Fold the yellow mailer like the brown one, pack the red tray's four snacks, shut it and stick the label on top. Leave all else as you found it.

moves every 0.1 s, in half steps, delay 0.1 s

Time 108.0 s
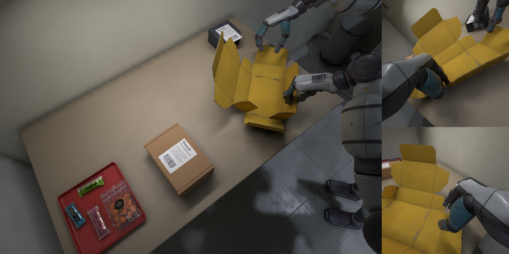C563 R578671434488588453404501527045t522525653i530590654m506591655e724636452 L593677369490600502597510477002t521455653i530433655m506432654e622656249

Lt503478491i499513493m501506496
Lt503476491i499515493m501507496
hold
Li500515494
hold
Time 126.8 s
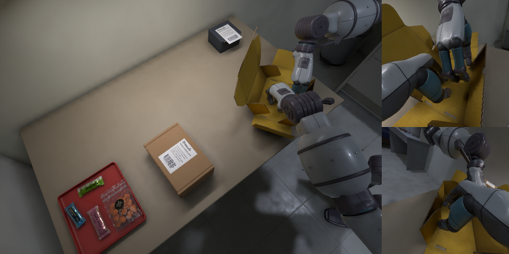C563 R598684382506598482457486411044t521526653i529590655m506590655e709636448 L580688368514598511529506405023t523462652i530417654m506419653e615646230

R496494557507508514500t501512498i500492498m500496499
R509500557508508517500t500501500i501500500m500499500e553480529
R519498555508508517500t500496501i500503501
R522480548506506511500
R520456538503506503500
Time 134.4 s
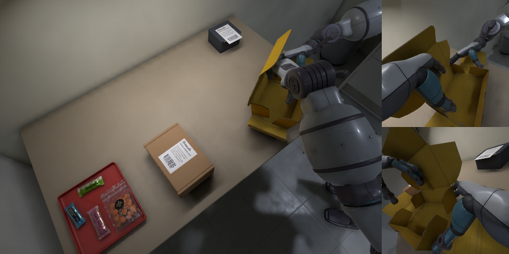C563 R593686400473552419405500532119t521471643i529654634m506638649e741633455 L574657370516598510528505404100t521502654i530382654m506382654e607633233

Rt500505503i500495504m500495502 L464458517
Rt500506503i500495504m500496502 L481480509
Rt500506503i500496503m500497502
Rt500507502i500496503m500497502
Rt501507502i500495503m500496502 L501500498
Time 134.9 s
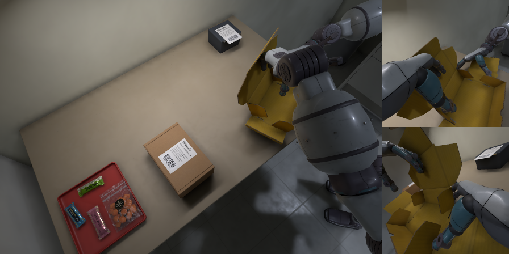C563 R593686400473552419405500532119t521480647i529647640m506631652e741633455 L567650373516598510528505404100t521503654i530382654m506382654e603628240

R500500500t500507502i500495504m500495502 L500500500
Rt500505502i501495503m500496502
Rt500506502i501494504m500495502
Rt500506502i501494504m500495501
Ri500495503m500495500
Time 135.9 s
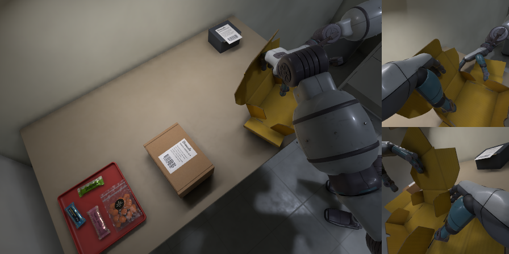C563 R593686400473552419405500532111t521497653i529633650m506624655e741633455 L567650373515598510528505404100t521503654i530382654m506382654e603628240

Ri500498501
Rt500491499i501495504m500505499
Rt500488498i501497504m500507499
Ri501496503
Ri500494502
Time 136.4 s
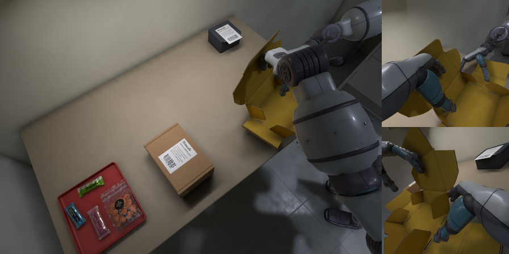C563 R593686400473552419405500532119t521489652i530630653m506629654e741633455 L567650373515598510528505404100t521503654i530382654m506382654e603628239

Ri499500500
Ri500502500
Ri500504499
hold
hold
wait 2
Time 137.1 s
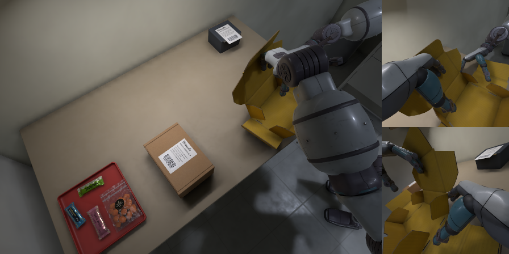C563 R593686400473552419405500532119t521486651i530630654m506631654e741633455 L567650373516598510528505404100t521503654i530382654m506382654e603628239

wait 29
Rt500502501i500499500m500498500 L536500470i500502500m500502500
R501500503t500498499i500502499m500502499 L567504440499496502500t500496500i500506500m500505500
R501498518501500498500t500494497i500508496m500505497 L579512424498482505500t500493500i500509500m500509500
R501494536502498496500t500491495i500513494m500509495 L574522424496468509500t500490500i500510500m500510500
R500494553504498495500t499488494i500514492m500511494 L568534428495456511500t500490499i500511500m500511500
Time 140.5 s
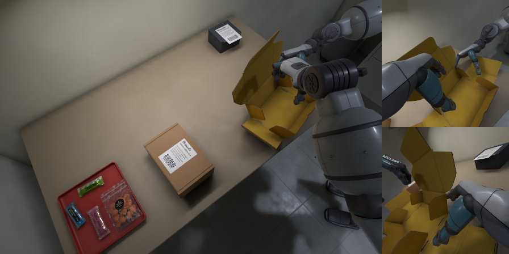C563 R593685403474553419405501531119t521481649i530631653m506635651e742632456 L581652359510599510539506408085t522496654i530391654m506390654e609632222

R502494558505498494500t504489493i500509493m500511493 L563542434493448515500t500490499i500511500m500511500
R503482570508498493500t500489494i500512491m500511492 L559544437493446516500t500490500i500511500m500511500
R508472574510498492500t501489493i500512490m500511491 L554542439495448515500t500490500i500511500m500511500
R506478549t498490491i500515489m500511491 L539542454497462512500t500490500i500511500m500511500
R502492519t499490490i500513488m500511490 L522546475495480506500t500490500i500506500m500510500
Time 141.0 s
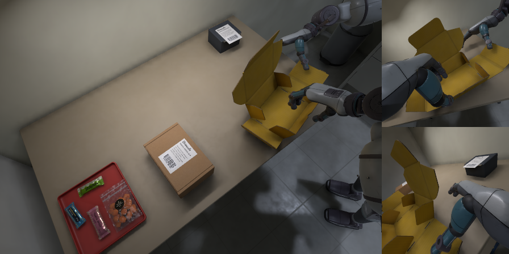C563 R594681420478559422405504530119t522463639i530651639m506653639e743626459 L595663343493599509574511433051t522480653i530408655m506408654e620643209

Rt499493493 L508550493495492502500t500491500i500505500m500505500
Rt500496495 L500548500t500499500i500502500m500501500e512514497
L499548502t501491498i500510498m500504499e512510492
Rt500499498 L500544500t500499500i500502500m500501500e512512492
L501528498t500501500i500499500
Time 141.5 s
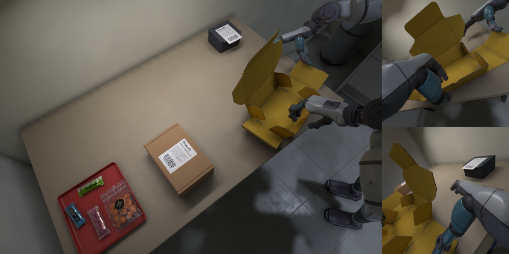C563 R594681420478559422405505530119t521456630i530659631m506660632e743626459 L595674342492599506576510436034t522470652i530417654m506414654e623646208

Lt500493499i500503499m500503499
Lt500500501i500499500m500499500
Lt500498500i500500501m500501500
Lt499503501i500497501m500498501
hold
R503500499
R503498497 Li500499500
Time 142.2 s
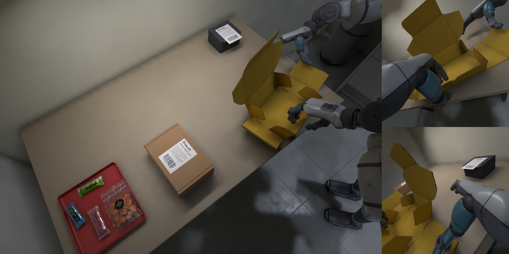C563 R594681420478559422405505530119t521456630i530659631m506660632e743626459 L595676342492599506576510436035t521470653i530415654m506414654e624647207

R503498499
hold
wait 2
Lt500497500i500502500m500503500
Lt500494500i500504500m500505500
Lm500505500
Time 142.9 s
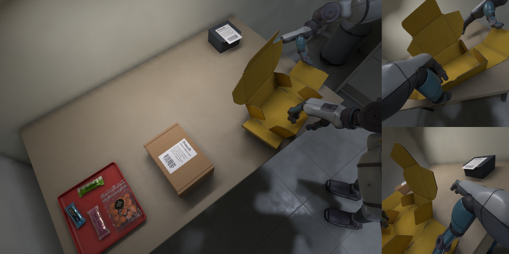C563 R595681420478559422405505530119t521456630i530659631m506660632e743626459 L595676342492599506576510436033t521469653i530415654m506416655e624647207

Lt500495500i500504500m500505500
Lt500496500i500504500m500505500
Lt500496500i500504500m500505500
Lt500496500i500504500m500505500
Lt500496500i500504500m500505500
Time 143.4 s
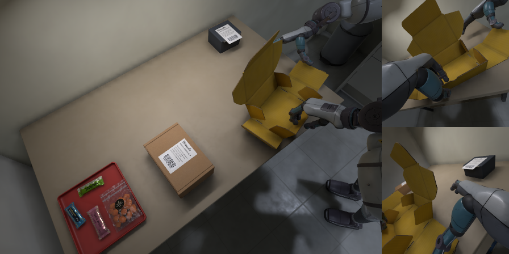C563 R595681420478559422405505530119t521456630i530659631m506660632e743626459 L595676342492599506576510436017t522461653i530422654m506424655e624647207

Lt500495500i500504500m500505500
Lt500495500i500504500m500505500
Lt500495500i500505500m500505500
Lt500495500i500505500m500505500
Lt500495500i500505500m500505500
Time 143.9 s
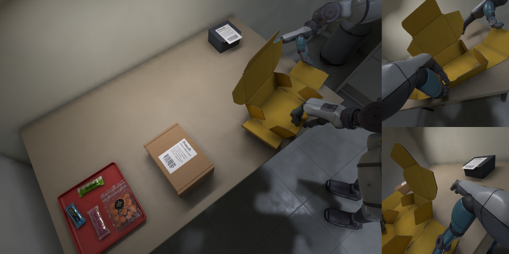C563 R595681420478559422405504530119t521456630i530659631m506660632e743626459 L595676342492599506576510436004t522454654i530429655m506432655e624647207

Lt499500500i500505500m500500499
Lt500501499i500505500m500500499
L500502500t500494498i500502499m500504498
Lt501484495i499506497m500507498
Lt502475491i499511494m500509496
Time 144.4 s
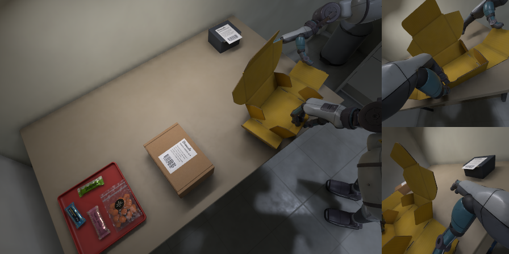C563 R595681420478559422405505530119t521456630i530659631m506660632e743626459 L595676342492599506576510436001t521454653i530433654m506433654e624647207

Lt503473490i499514494m501510496
Lm501511495
hold
hold
Li500514494
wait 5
L501500503
L504494511500496500500
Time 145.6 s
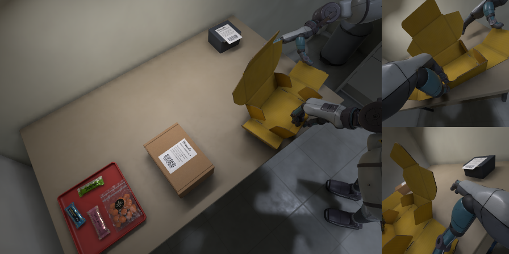C563 R595681419478559422405504530119t521456630i530659631m506660632e743626459 L595676342492599506576510436000t521451653i530434654m505433655e624647208

L507492519500490500500
L509494528500486500500
L511498534500484500500
L513500534500484500500
L515500535500484500500
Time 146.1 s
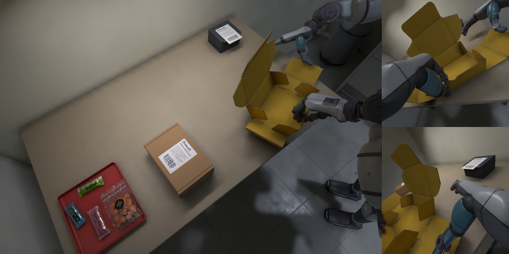C563 R595681420478559422405505530119t521456630i530659631m506660632e743626459 L598675348491599506582511444000t522451653i530433654m505434655e624652218

L515500535500484500500e497516556
L512500536500484500500
L512500536500484500500
L512502532498486499500
L510504526498488499500
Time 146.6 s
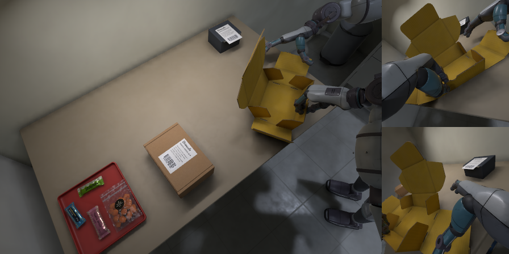C563 R595681419478559422405505530119t521456630i530659631m506660632e743626459 L601675357491599505589511456000t522451653i530433654m505434655e624657233

L507506519500492500500
hold
hold
hold
Lt501485495i499509497m501507497
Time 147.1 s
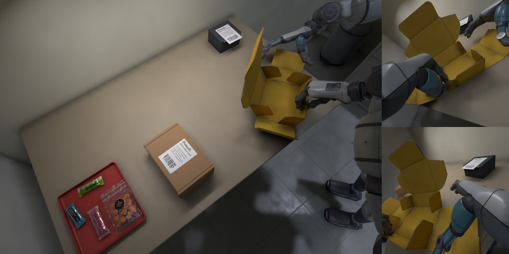C563 R595681420478559422405504530119t521456630i530659631m506660632e743626459 L602676360490599504591511460000t522452653i530433654m506434655e625658236

Lt500497499i500502499m500501499
Lt500501500i500499500m500499500
hold
Lt500500499i500499500m500499500
Lt500500499i500499500m500499500
L500502500t500503500i500496500m500496500
Lt500508500i500491500m500490500
Lt500512500i500489500m500488500
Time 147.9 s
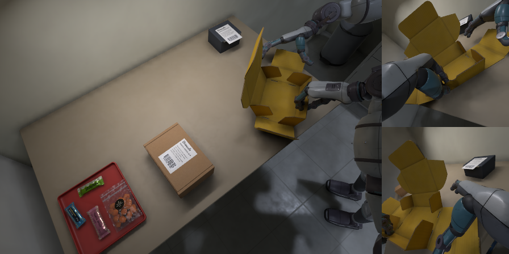C563 R595681419478559422405505530119t521456630i530659631m506660632e743626459 L602676360491599504591510460008t522457653i530427654m505428655e625658236

Lt500512500i500488500m500488500
Lt500507500i500493500
hold
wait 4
L500502500
hold
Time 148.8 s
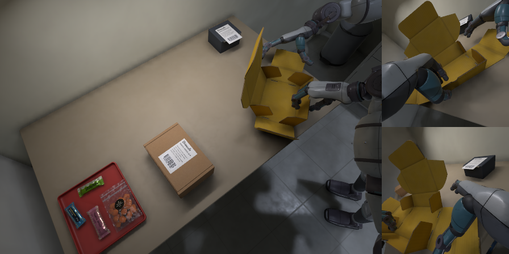C563 R595681420478559422405504530119t521456630i530659631m506660632e743626459 L602676360491599504591510460031t522467653i530416654m505416655e625658236

hold
hold
L500484500
L497444501e478478514
L492420503501508498500
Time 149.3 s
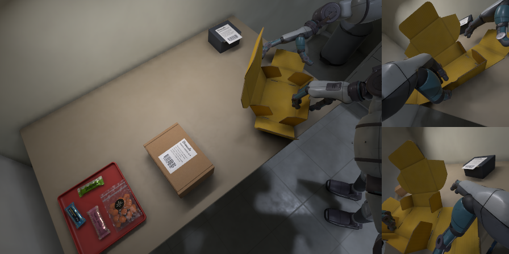C563 R595681419478559422405505530119t521456630i530659631m506660632e743626459 L602672360491599505591510460031t522467653i530416654m505416655e623657237

L482438505502526495500
L471472506504542491500
L462490507505550489500
L461496509508554488500e479462449
Re497494503 L461498509509554489500
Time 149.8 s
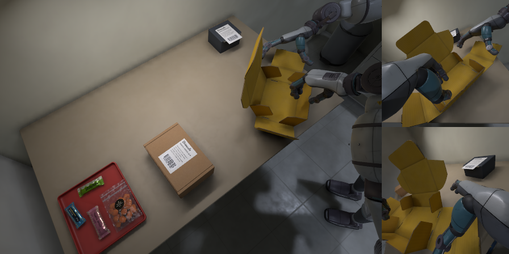C563 R595681419478559422405504530119t521456630i530659631m506660632e743626459 L595663362500600508572506431031t522467653i530416654m505416655e617648230

L461498509509554489500
L460496510508554488500
L462510511508548488500
L465540510509534491500
L472574509505520494500
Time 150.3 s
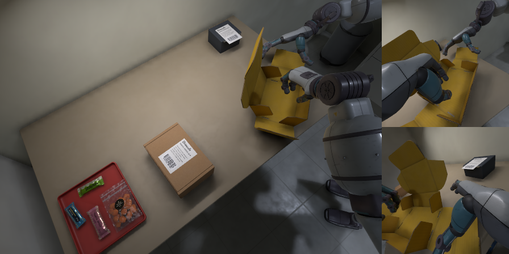C563 R595681420478559422405505530119t521456630i530659631m506660632e743625459 L587666365513599511537505407031t522467653i530416654m505416655e613641226

L477600507
L482602505
L489584504
L495558502e512516499
L498540499
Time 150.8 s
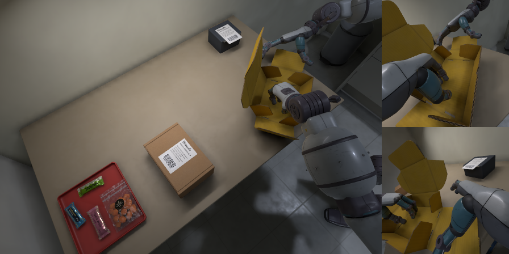C563 R595681420478559422405505530119t521456630i530659631m506660632e743625459 L583686367515598511534505406031t522467653i530416654m505416655e617647228

L499534497
L501536498t499501501
hold
Lt499500500
Lt500496500i499503500m500501500
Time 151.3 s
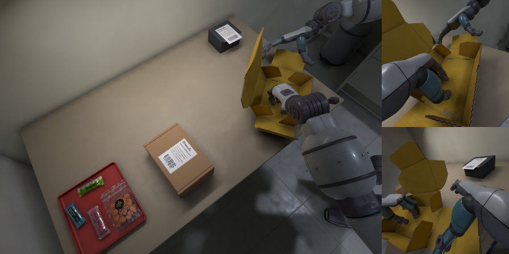C563 R595681419478559422405504530119t521456630i530659631m506660632e743625459 L582687367514598511534506406030t522467653i530416654m506416654e617647229

R492504494498498499500 Lt500495499
R485510475496494498500 L499534497499500497500t500493499i500504499m500502500
R478520457496490500500 L498534499495500496500i500502499
R475522449496488500500 L499532502494500495500t500495499
R479522451494490499500 L500532500493500497500
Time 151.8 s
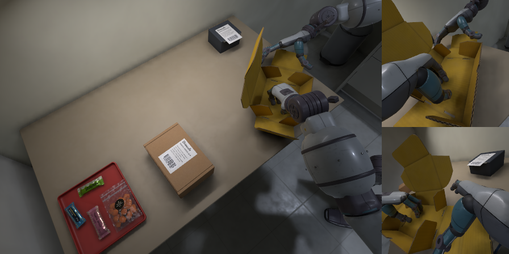C563 R593684411483557419403505524119t521456630i530659631m506660632e738631456 L582688367515599508534503406027t522466652i530420653m506416652e616647230

R485518456494490499500
R496514461493492501500 Lt499495499
R511506466493496501500e507510494
R521506472493500501500e520502500
R520506476496504505500e526502501
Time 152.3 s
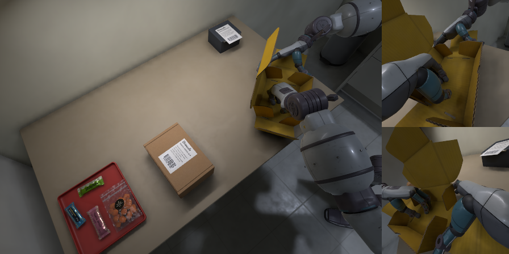C563 R594686401487552416402506519119t521456630i529660630m506660632e737635454 L582688367514599507533502406025t523465652i530420653m506417652e616646231

R510510478497508507500i501499501e523506497
R502510481499510506500e519504498 L500530496498500495500
R495508487500510504500
R495506491501506503500
hold
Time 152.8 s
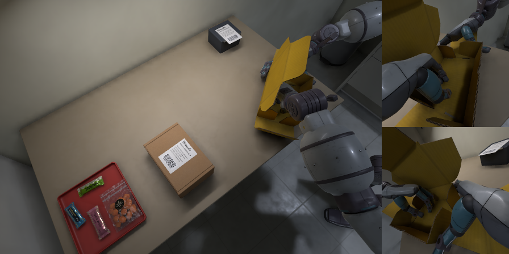C563 R595687398478550417404501526119t521455630i530660630m506660632e741636453 L582688367515599508533502406024t522464652i530420653m506418652e616646231

Ri501499501
Rt501500500 Lt500498500i500499500m500500502
Rt491507508i501506494m500496507
Rt491510510i502508493
Ri504501501m501495507
Ri503496506m501495506 Lt499499500
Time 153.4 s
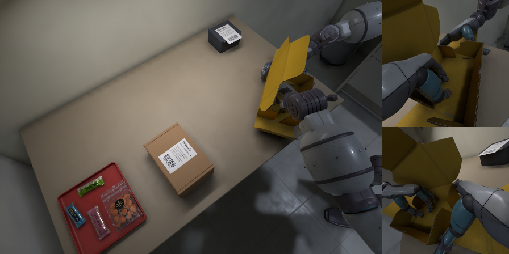C563 R595687397478550416403501526119t513462637i531666625m506657638e741636453 L582688367515599508533502406024t522464652i530419653m506418652e616646231

Ri504495506m500495506
Ri503495506m500495506
Ri502495506m500496505
Ri499495505m500499503
Ri496495505m500498503
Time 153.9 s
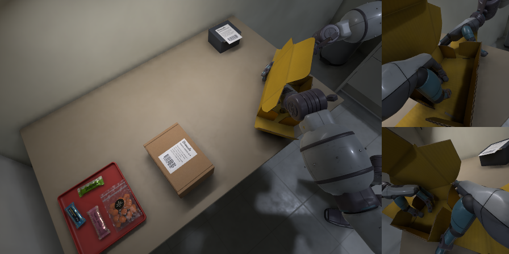C563 R595687398477550417404501527119t512464639i535661633m506651646e741636454 L582688367515599508533502406024t522464652i530419653m506418652e616646231

Rt498504502i494496504m500499503
hold
hold
hold
Ri502503497m500509496
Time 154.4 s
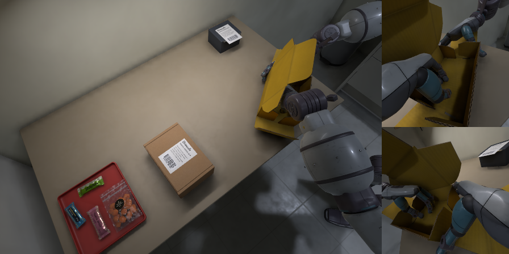C563 R595687398477550417404500527119t510466640i530661634m506650650e741636454 L582688367515599508533502406024t522464652i530419653m506418652e616646231

Rt500501501i501501499m500504499
Rt500499500i500499501m500498501
Rt500499499i499498502m500495502
Rt501498497i499499501m500498500
Rt501500499i499499500
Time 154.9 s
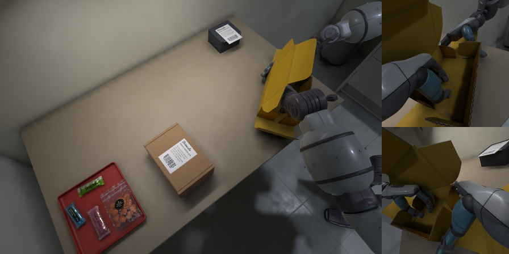C563 R595687397477550417404500527119t510465639i531664632m506651649e741636453 L582688367515599508533502406024t522464652i530419653m506418652e616646231

Rt501499497i499500499m500502498
Rt502496496i499503496m500504496
Rt506492493i499501496m500505493
Rt508492493i500503494m500505491
Rt510496496i500497500m500499494
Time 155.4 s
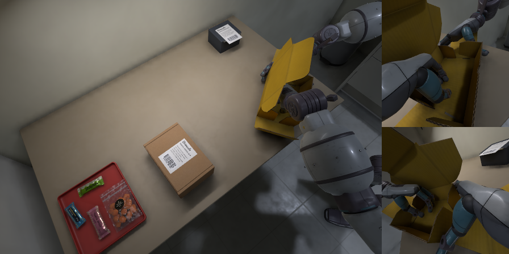C563 R595688397478550417403501526119t515458631i530665627m506656642e741636453 L582688367515599508533502406024t522464652i530419653m506418652e616646231

R495502502t510495495i500491507m500500495
R493502501500502500500t507500499i500494504m500499497 L502532495499500497500
R493504501501504503500t503501500m500498500
R492504499501506503500t501504503i500497501m500495503 L502534495501498498500
R491504500t501504503i500497502m500499500
